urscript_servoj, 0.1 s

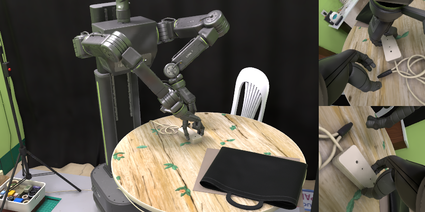R joints 106 -3 -147 84 23 -1 66, 545 62 750, 37 -8 -92, 3 100 -7, 41, tips 13 13 104, 20 66 105, 5 66 106, -9 36 47, -19 35 42. L joints 108 24 -132 129 56 -74 137, 417 103 795, -9 -5 -100, -91 -41 10, 36, tips 12 -15 105, 20 -63 106, 5 -63 106, -8 -33 54, -18 -33 49. Torso joints 625. Camera 1682 -708 1530, -80 43 -42, 49 87 -4
servoj([1.8465, -0.0498, -2.5687, 1.4701, 0.3962, -0.0222, 1.1584]) # right
rq_move(126) # right
set_thumb([0.013, 0.013, 0.104]) # right
set_index([0.020, 0.066, 0.105]) # right
set_middle([0.005, 0.066, 0.106]) # right
set_ring([-0.009, 0.036, 0.047]) # right
set_little([-0.019, 0.035, 0.042]) # right
servoj([1.8916, 0.4223, -2.2953, 2.2439, 0.9709, -1.2968, 2.3954]) # left
rq_move(143) # left
set_thumb([0.012, -0.015, 0.105]) # left
set_index([0.020, -0.063, 0.106]) # left
set_middle([0.005, -0.063, 0.106]) # left
set_ring([-0.008, -0.033, 0.054]) # left
set_little([-0.018, -0.033, 0.049]) # left
set_torso([0.625])

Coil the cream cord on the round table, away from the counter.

servoj([1.8483, -0.0508, -2.5699, 1.4702, 0.3975, -0.0210, 1.1597]) # right
rq_move(172) # right
set_thumb([0.017, 0.054, 0.088]) # right
set_index([0.018, 0.044, 0.099]) # right
set_middle([0.005, 0.044, 0.098]) # right
set_ring([-0.009, 0.036, 0.046]) # right
set_little([-0.018, 0.035, 0.042]) # right
servoj([1.9428, 0.4425, -2.2800, 2.2755, 1.0200, -1.3015, 2.3720]) # left
set_ring([-0.009, -0.033, 0.055]) # left
set_little([-0.017, -0.033, 0.049]) # left
